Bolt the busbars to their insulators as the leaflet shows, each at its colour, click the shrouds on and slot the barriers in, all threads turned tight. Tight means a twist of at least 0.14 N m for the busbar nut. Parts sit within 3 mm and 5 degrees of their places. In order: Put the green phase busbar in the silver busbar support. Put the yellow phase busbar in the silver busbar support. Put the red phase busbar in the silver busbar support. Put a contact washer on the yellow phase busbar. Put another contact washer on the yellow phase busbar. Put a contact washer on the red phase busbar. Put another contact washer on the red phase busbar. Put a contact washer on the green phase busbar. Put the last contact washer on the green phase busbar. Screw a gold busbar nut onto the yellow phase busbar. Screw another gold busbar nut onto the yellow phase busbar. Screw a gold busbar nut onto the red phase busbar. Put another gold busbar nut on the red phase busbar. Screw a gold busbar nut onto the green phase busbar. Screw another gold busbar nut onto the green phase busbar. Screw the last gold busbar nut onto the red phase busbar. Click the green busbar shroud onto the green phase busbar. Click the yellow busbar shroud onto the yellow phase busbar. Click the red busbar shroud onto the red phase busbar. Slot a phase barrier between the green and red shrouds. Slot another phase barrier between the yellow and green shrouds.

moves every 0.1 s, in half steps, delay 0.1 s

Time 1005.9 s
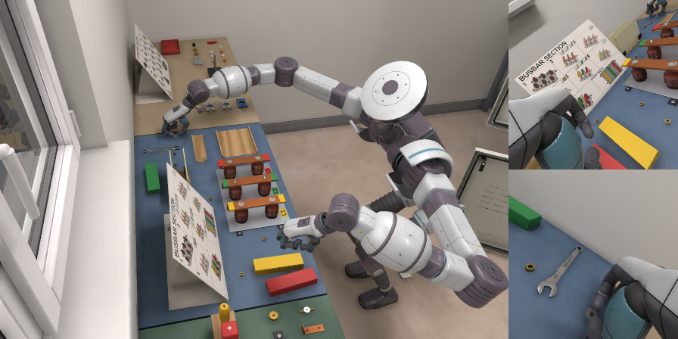C541 R413810665495600499402495479004t524539633i527573636m509555582e544756723 L539772468500600500597500478006t524461633i527422635m509446593e665758429

R538468448500502500500m500500502
R551462432500504500500m500500503e510472507
R557456424500504500500e507466504
R559452420501504498500e502470496 Le500500500
R559456420501504498500e497474492
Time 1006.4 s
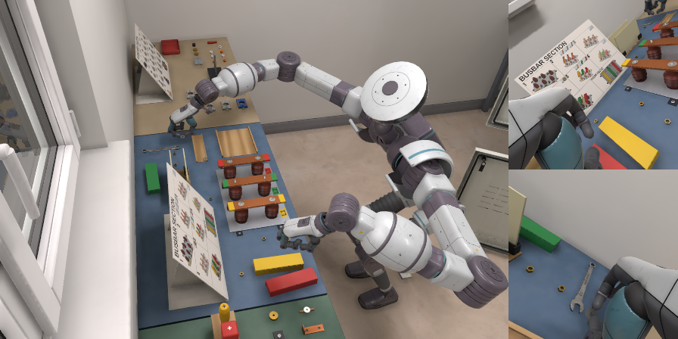C541 R425800649494600499402494482004t524539633i527573636m509555584e546750725 L539772468501600500597499478006t524461633i527422635m509446593e665759429

R557450419t501504499i501496498m500500499e496470487
R561456421499504497500e493472483
R560454418499504497500m500500498e494468481
R558456418501504498500m500500498
R560462418501504498500
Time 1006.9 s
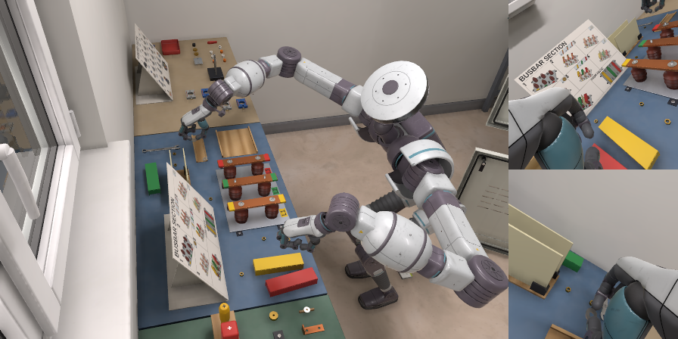C541 R441787627494600499401494486004t524539634i527573636m509555583e545742722 L539772468500600500597500477006t524461633i527422635m509446593e665758430

R562470415501504498500m500500499e485474468
R564478416498504499500e484474465
R565490414498504499500e483476462
R565500414501504498500e479478453
R564504411501504498500e477478448
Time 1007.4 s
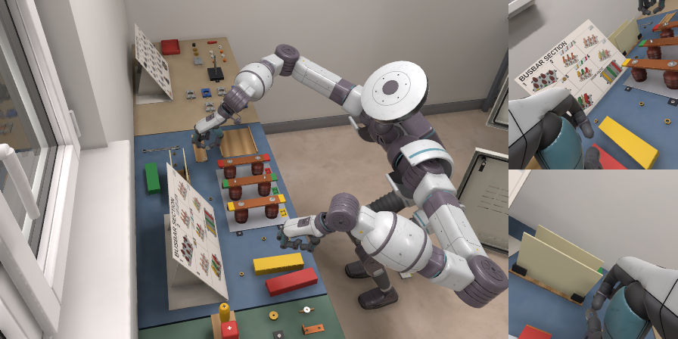C541 R459781604495600499401495490004t524539634i527573636m509555581e541735713 L539772468500600500597500478006t524461633i527422635m509446593e665758430

R565504410e477482445
R565506412500502500500e477482441
R565508414500504500500e477482436
R565508414501504498500e477484432
R565508414501504498500e478484428
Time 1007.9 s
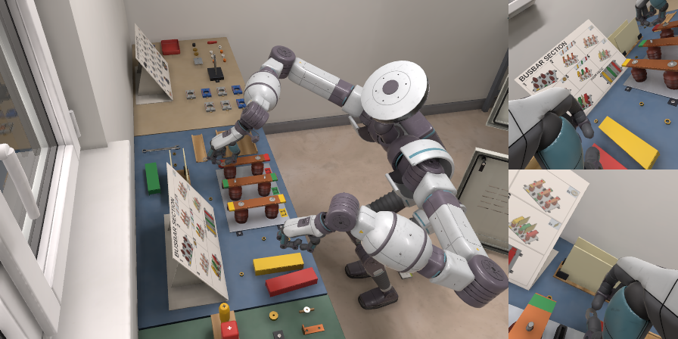C541 R477783580494600500400494494004t524539634i527573636m509555581e535730698 L539772468500600500597500478006t524461633i527422635m509446593e665758430

R553508428e484484435
R537508449500502500500
R522508471
R510506489t500504498
R502502496i500497499m500500501
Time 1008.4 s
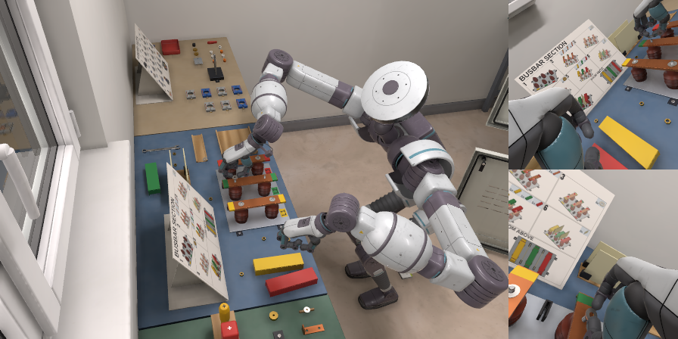C541 R488785566495600500400495496004t524539634i527573636m509555581e531727683 L539772468500600500597500478006t524461633i527422635m509446593e665758429

R501500498t500503499m500500502
Rm500500503
hold
hold
R501504498
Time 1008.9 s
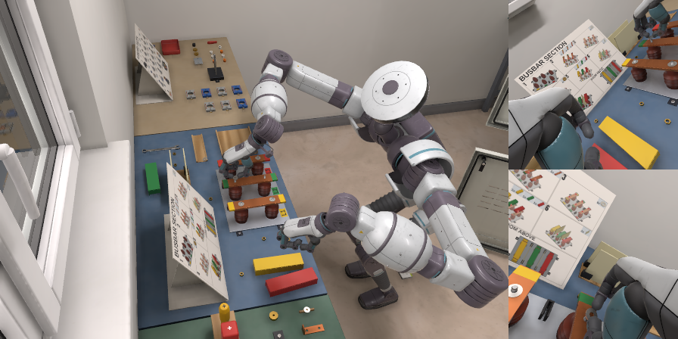C541 R488785565495600500400495496004t524539634i527573636m509555584e530727683 L539772468500600500597500478006t524461633i527422635m509446593e665758430

R505506496
R502508496
R498506499
R495506502
R496506503
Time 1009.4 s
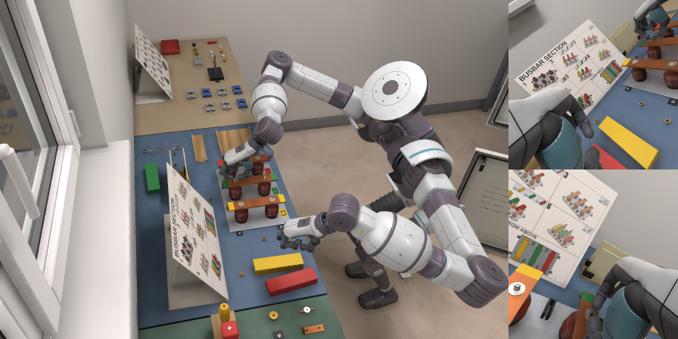C541 R488787565495600500400495496004t524539634i527573636m509555584e530728682 L539772468500600500597500478006t524461633i527422635m509446593e665758430

R499508502
R500508500
R501508498
R501510498
R500510500
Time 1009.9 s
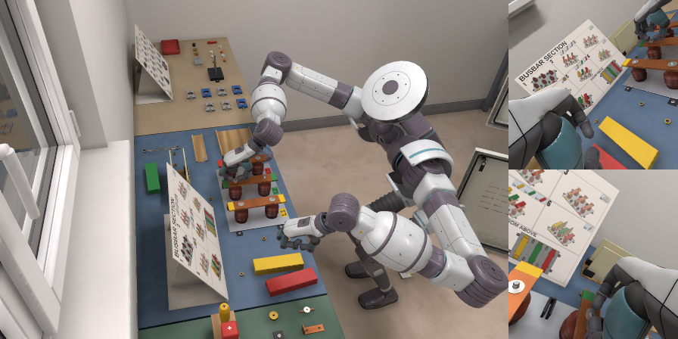C541 R488789565495600500400495496004t524539634i527573636m509555584e530729682 L539772468500600500597500478006t524461633i527422635m509446593e665758430

R500510500
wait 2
Rt500502499i500498499
Rt500501500i500499500
Rt500499500i500501500
hold
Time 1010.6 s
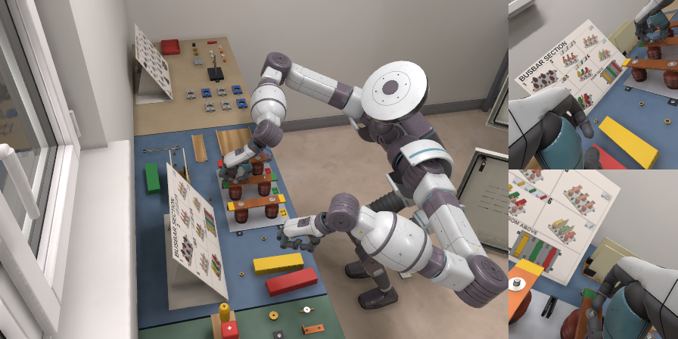C541 R488790565495600500400495496004t524539634i527573636m509555585e529730682 L539772468500600500597500478006t524461633i527422635m509446593e665758430

Rt500498500i500502500
R500502500t500498500
Rt500496500i499504500
Rt500491502i498510500m500500502
Rt500490501i498512500m500500505
Ri499508499m500500506
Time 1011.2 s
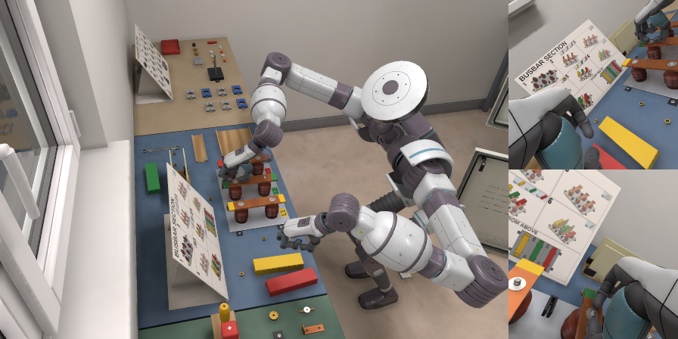C541 R488790565495600500400495496011t524535633i526579636m509555585e529730682 L539772468500600500597500478006t524461633i527422635m509446593e665758430

R500502500t501495500i500501500m500500505
R500494500i501497500
R500486500i500497500m500500502
R500476500t500502500e506482501
R498470504500502500500t500505500
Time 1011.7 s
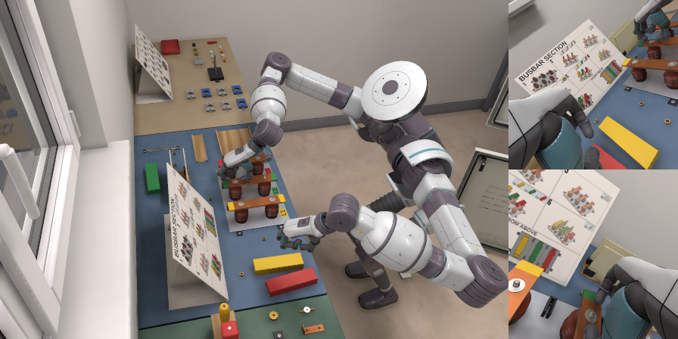C541 R488789565495600500400495496021t525527633i526584635m509555592e529730682 L539772468500600500597500478006t524461633i527422635m509446593e665758430

R488470519501510498500t499505500
R476478537502518496500
R463484555504526493500e507490513
R455488565504534493500t500501500e508486511
R454492571505536494500
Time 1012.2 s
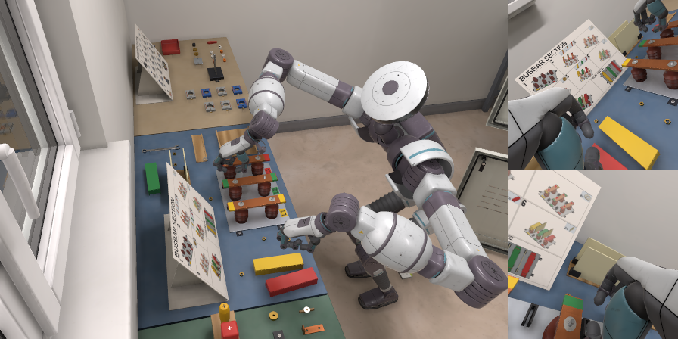C541 R483782573498600502400498508016t524532634i526583635m509555593e531726684 L539772468500600500597500478006t524461633i527422635m509446593e665758429

R454496573506536492500
R451498574506538492500
R451500574506538492500e503496504
R454502573506536492500e502496501
R454500571507536495500
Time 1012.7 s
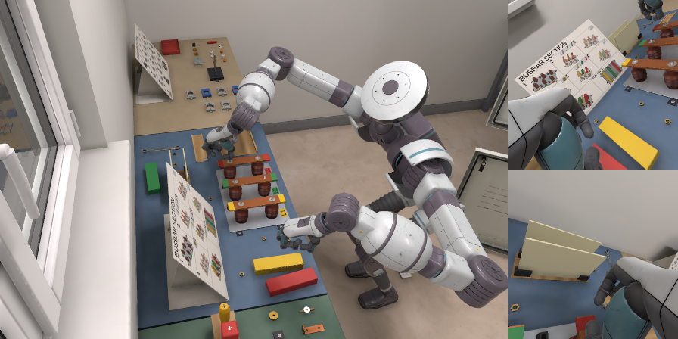C541 R470781592507600505409504542015t524533634i526583635m509555593e532726687 L539772468500600500597500478006t524461633i527422635m509446593e665758430

R454504573507536495500
R452510572506536492500e496508495
R454526568506536492500e495510493
R459538562507536495500e490518488
R465552554507536495500e484530483
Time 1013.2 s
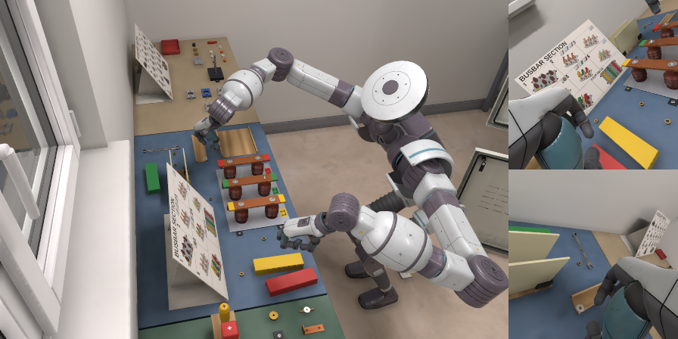C541 R458783612516598506429508570015t524533634i526583635m509555593e531728687 L539772468500600500597500478006t524461633i527422635m509446593e665758430

R471560543505532494500e485528481
R480554530505524496500e490510479
R488540519504516497500e494500481
R496518507503510499500e499494488
R498508504
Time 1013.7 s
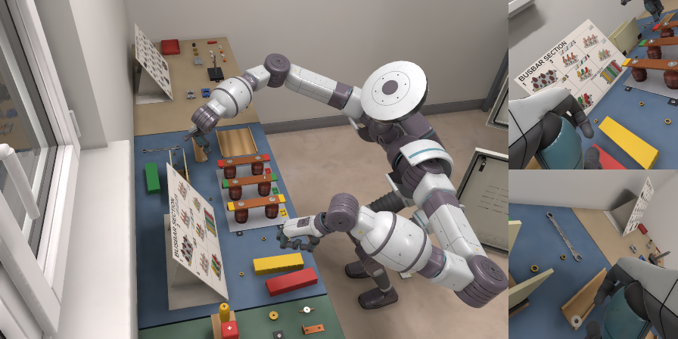C541 R452797622523597505450508586015t524533634i526583635m509555593e529732683 L539772468500600500597500478006t524461633i527422635m509446593e665758430

hold
hold
hold
hold
R505514498
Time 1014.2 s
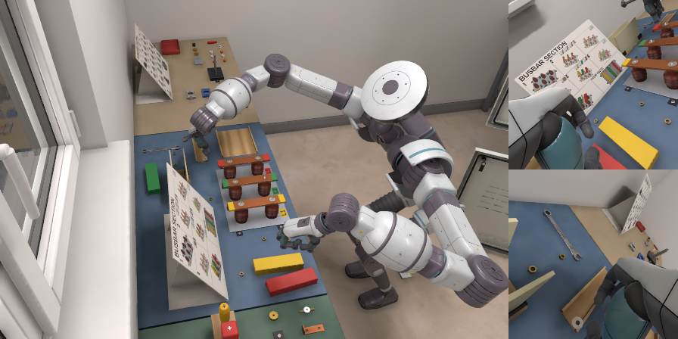C541 R451798623523597505452507587015t524533634i526583635m509555593e529732682 L539772468500600500597500478006t524461633i527422635m509446593e665758430

R508532497
R507548499
R505552498
R503542499e495514497
R501524498
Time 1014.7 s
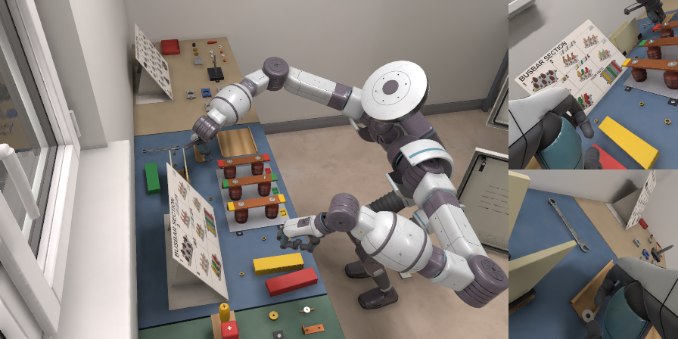C541 R453808623523597505452507587015t524533634i526583635m509555593e528737683 L539772468500600500597500478006t524461633i527422635m509446593e665758430

R501508498
R502504501
R499502502
hold
hold
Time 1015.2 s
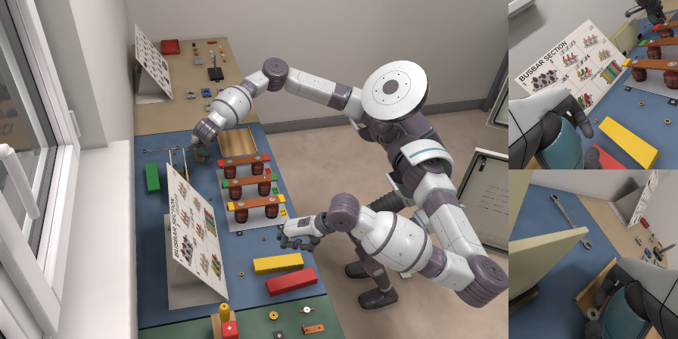C541 R453811623523597505452507587015t524533634i526583635m509555593e527738683 L539772468500600500597500478006t524461633i527422635m509446593e665758430

hold
R501502498
hold
R500502500
R500502500
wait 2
Rt500503500i500497500
Rt500504499i500495500
hold
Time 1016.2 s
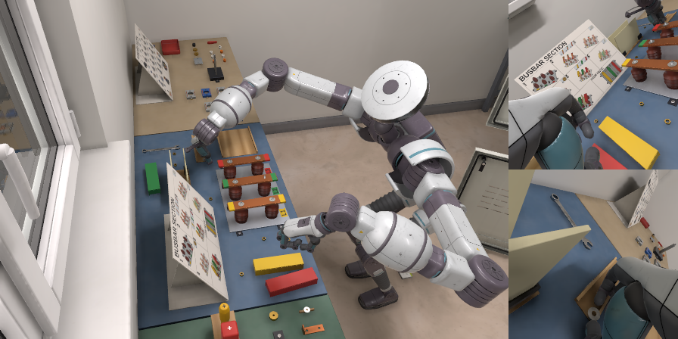C541 R453811622523597505452507587014t524534634i526582635m509555593e527738683 L539772468500600500597500478006t524461633i527422635m509446593e665758430

Rt500503500i500495500
Ri500495500
Rt500502500i500495500
Rt500502500i500495500
Rt500499500i500499500
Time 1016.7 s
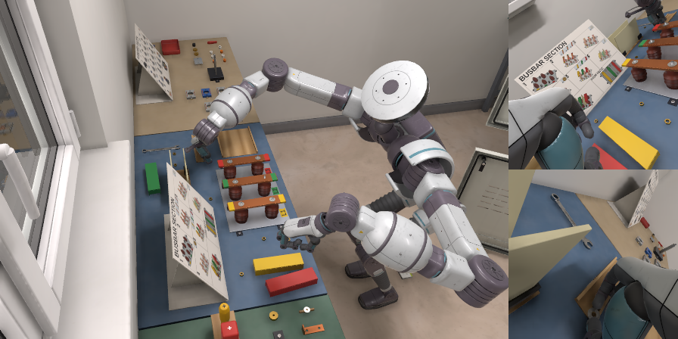C541 R453811622523597505452507587006t524538633i527574635m509555593e527738683 L539772468500600500597500478006t524461633i527422635m509446593e665758430

Rt500501499i500499499m500500498
Rt500502498i500498498m500499496
Rt501504499i501496499
Rm500500496
Rm500500496
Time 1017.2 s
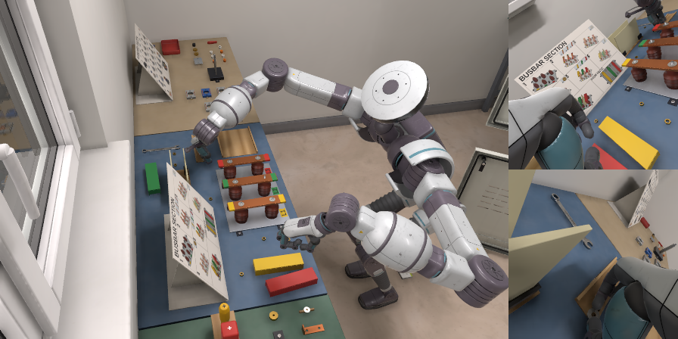C541 R453811622523597505452507587004t524538633i527573635m509554589e527738683 L539772468500600500597500478006t524461633i527422635m509446593e665758430

Rm500500496
Rt500503499m500500496
R500500500
R500496500m500501497
R500488500
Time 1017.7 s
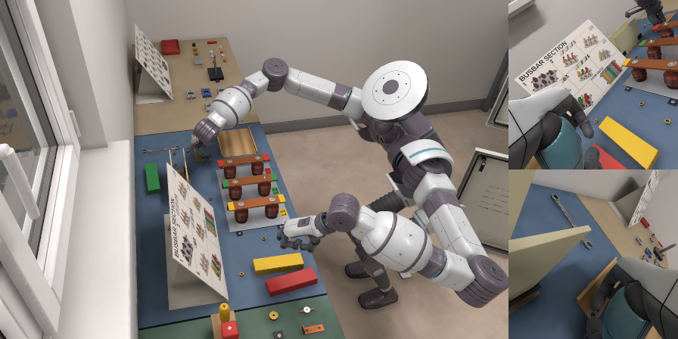C541 R453811622523597505452507587004t524539633i527573636m509554583e527738683 L539772468500600500597500478006t524461633i527422635m509446593e665758430

R500478500
R507468495499496502500
R521462486496488503500
R533452474495480504500e517468524
R544440467492474507500e521458529
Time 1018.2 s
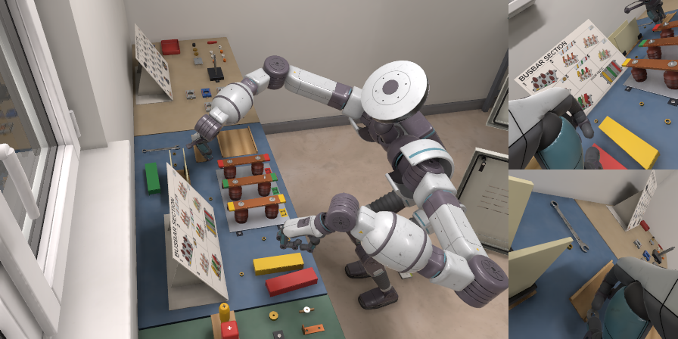C541 R455804621522597505448507585005t524539633i527573636m509555581e529735685 L539772468500600500597500478006t524461633i527422635m509446593e665758430

R550430460491470509500
R552426459491468509500
R555436459492468507500
R561446452489468508500
R565458448489468508500e520476526
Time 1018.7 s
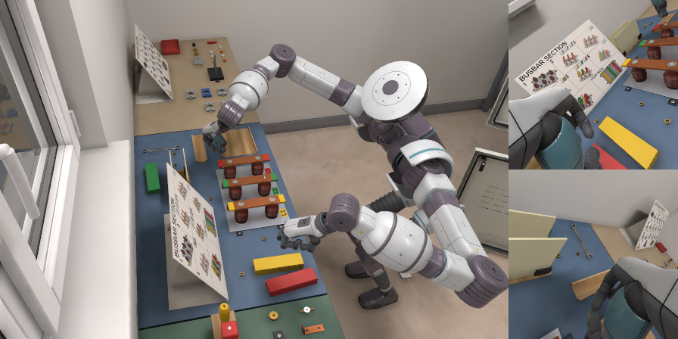C541 R468787610513599503426507567005t524539633i527572636m509555581e535725693 L539772468500600500597500478006t524461633i527422635m509446593e665758430

R570470446489468508500e517480520
R574480444492468507500e511490514
R575494442492468507500e507496513
R574502439489468508500e504500509
R574504439489468508500e495522511
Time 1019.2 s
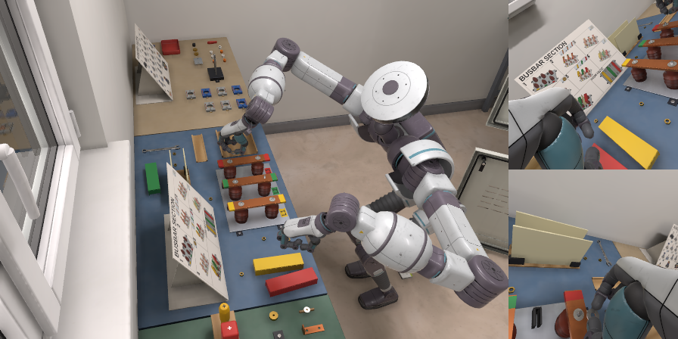C541 R487780595504600498409504541005t524539633i527572636m509555581e538721698 L539772468500600500597500478006t524461633i527422635m509446593e665758430

R575506442490466506500e487538504
R574510444490466506500
R572512443489468508500
R571514444489470508500
R560516452493474505500e493508492
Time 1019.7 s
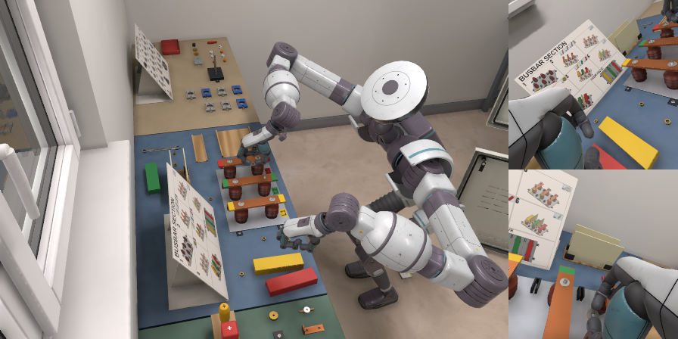C541 R507781579497599489401498511005t524539633i527572636m509555581e536726699 L539772468500600500597500477006t524461633i527422635m509446593e665758430

R542516467495482502500e495506493
R523512481497490501500e495506493
R509506491497496501500e497504496
R502502496
hold
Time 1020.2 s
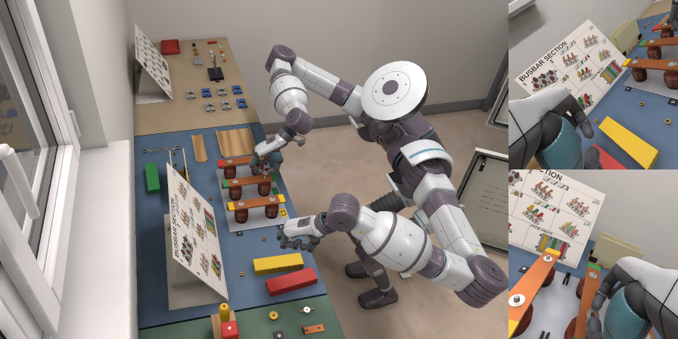C541 R517784571495599485400495496005t524539633i527572636m509555581e535728696 L539772468500600500597500478006t524461633i527422635m509446593e665758430

hold
R502508501
R504516502
R500516500
R497510501
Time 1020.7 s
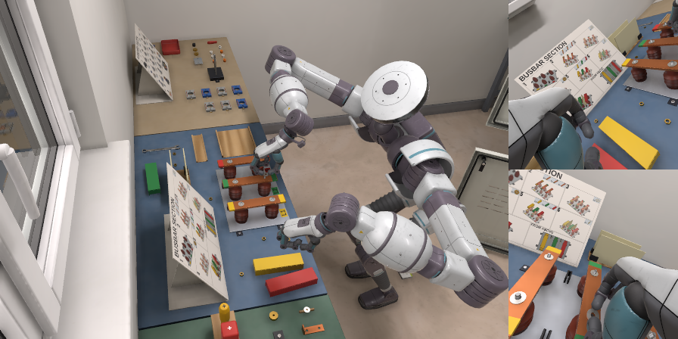C541 R518786571495599484400495497005t524539633i527572636m509555581e535729697 L539772468500600500597500478006t524461633i527422635m509446593e665758430

R496506503
R496506503
R498508499t501503499i500497498
R501508498
R503508499
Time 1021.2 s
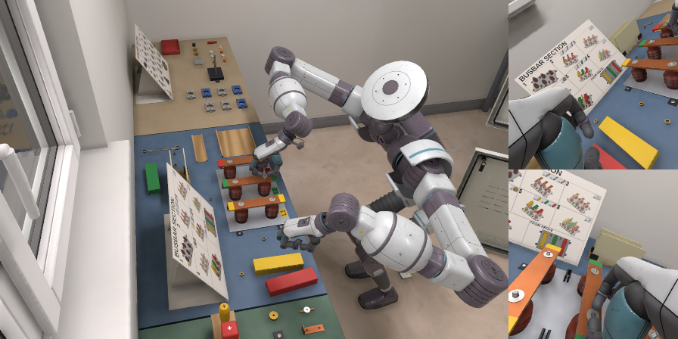C541 R517789571495599484400495497005t524539633i527572635m509555581e534730697 L539772468500600500597500478006t524461633i527422635m509446593e665758430

R502506501
R500506500
R500506500
hold
hold
